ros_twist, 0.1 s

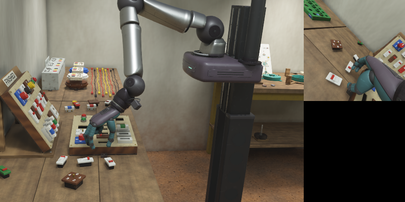R 512 267 71, 4 1 -100, 97 24 4, 42, tips 15 18 125, 24 76 126, 6 76 125, -10 40 66, -21 39 60. Base. Camera 549 1355 559, -18 -94 -28, -98 17 6

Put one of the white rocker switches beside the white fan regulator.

twist: {linear: {x: -0.056, y: 0.067, z: -0.047}, angular: {x: 0.02, y: 0.06, z: 0.08}}
gripper: {position: 0.042}
thumb: {thumb_x: 0.000, thumb_y: 0.000, thumb_z: 0.000}
index: {index_x: 0.000, index_y: 0.000, index_z: 0.000}
middle: {middle_x: 0.000, middle_y: 0.000, middle_z: 0.000}
ring: {ring_x: 0.000, ring_y: 0.000, ring_z: 0.000}
little: {little_x: 0.000, little_y: 0.000, little_z: 0.000}
cmd_vel: {linear: {x: 0.000, y: 0.000}, angular: {z: 0.00}}
